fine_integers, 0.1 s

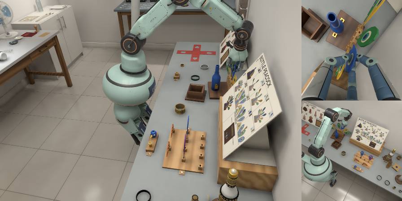R 543 22 974, -3 26 -96, 99 12 0, 0, tips 0 -8 146, 5 5 146, -5 5 146. Base. Camera 400 -1211 1650, -23 77 -59, 97 23 -8
54302,2205,97447,-19387,-21941,-2596,0,0,-828,14649,513,489,14588,-526,468,14603,0,0,0

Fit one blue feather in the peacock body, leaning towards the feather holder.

54288,2257,97228,-19394,-21946,-2606,2095,0,1341,13292,-1864,-1095,12603,1846,-1026,12624,2,-1,0
